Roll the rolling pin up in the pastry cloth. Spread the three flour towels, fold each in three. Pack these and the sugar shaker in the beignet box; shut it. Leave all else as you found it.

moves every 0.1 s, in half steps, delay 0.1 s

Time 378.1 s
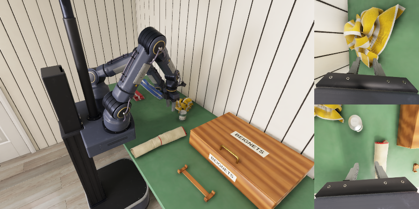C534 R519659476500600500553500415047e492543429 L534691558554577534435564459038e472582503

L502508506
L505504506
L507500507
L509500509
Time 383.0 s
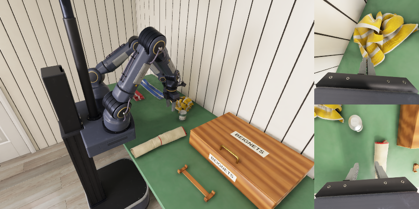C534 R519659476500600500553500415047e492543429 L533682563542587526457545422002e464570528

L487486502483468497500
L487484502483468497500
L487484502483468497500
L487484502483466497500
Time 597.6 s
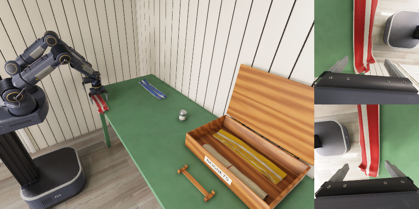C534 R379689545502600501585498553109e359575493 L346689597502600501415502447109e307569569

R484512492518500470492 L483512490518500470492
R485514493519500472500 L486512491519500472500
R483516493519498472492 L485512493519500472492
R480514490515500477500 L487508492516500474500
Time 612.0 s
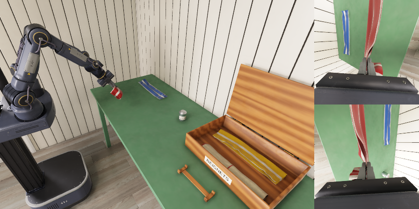C534 R424646525549582530569443543003e355544466 L391646577549582531431558457003e316553515

B522452499
B524449499
B525448499
B526445500
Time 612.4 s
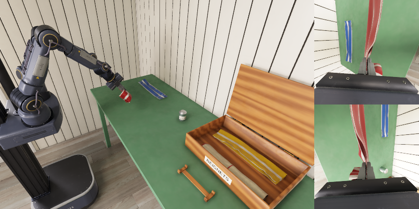C534 R443646512549582530569442543003e374544454 L411646565549582531431558457003e335553502

B526443500
B528439500
B529438499
B530437499
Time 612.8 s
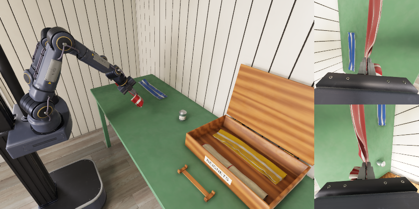C534 R469646495549582530569442543003e403544435 L436646547549582531431558457003e364553483

B531434499
B531435500
B532433500
B532432499
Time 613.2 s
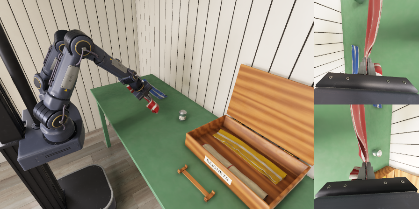C534 R495646478549582530569442543003e430544417 L463646530549582531430558457003e391553466

B531432499
B531432499
B532431499
B532433499
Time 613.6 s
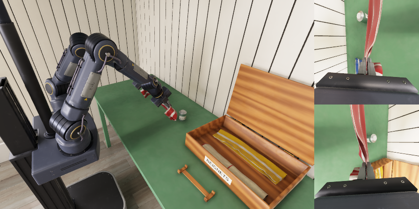C534 R520646461549582530570442543003e451544403 L487646514549582530430558457003e411553452

B531434500
B531434500
B531434500
B531434499
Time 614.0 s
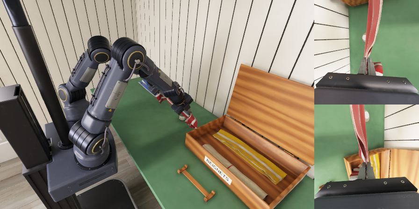C534 R546646443549582530570443543003e477544385 L514646496549582530430558457003e438553434

B529437499
B529439499
B528441500
B526444500
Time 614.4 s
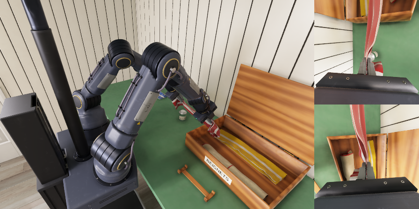C534 R572646425549582530570443543003e503544368 L540646478549582530430558458003e464553417

B526444500
B525448499
B523451499
L495498504 B522453499
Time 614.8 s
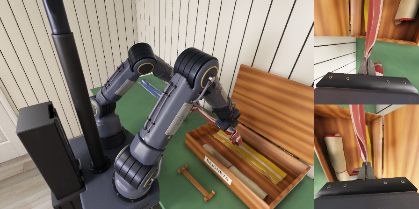C534 R595646411549582530570443543003e525544353 L562646463549582530430558458003e486553402

B520458500
B519460500
B517463500
B515467499
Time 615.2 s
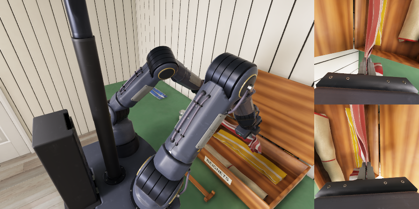C534 R612646399549582530570442543003e543544341 L580646452549582530430558458003e504553390

B513471499
B512475500
B510479500
B508483500
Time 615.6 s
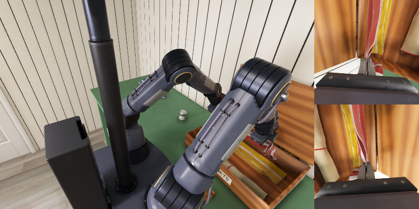C534 R624646390549582530570442542003e554544333 L592646443549582530430558458003e516553382

B506486500
B505490500
B503494500
hold
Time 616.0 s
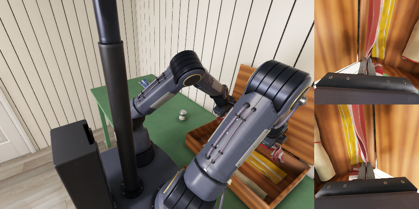C534 R630646387549582530570442542003e560544329 L598646439549582530430558458003e521553378

hold
hold
hold
hold
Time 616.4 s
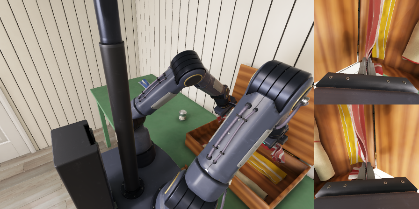C534 R630646387549582530570442542003e560544329 L598646439549582530430558458003e522553378

hold
hold
hold
hold
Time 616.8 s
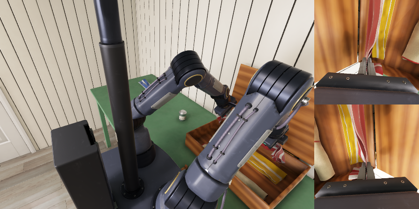C534 R630646386549582530570443542003e561544329 L598646439549582530430558458003e522553378

R515508511493500510500 L516508508493500510500
R532516521487500519500 L533516518487500519500
R542522524486500525500 L540522525486498525500
R538520525486498525500 L538520525485498523500
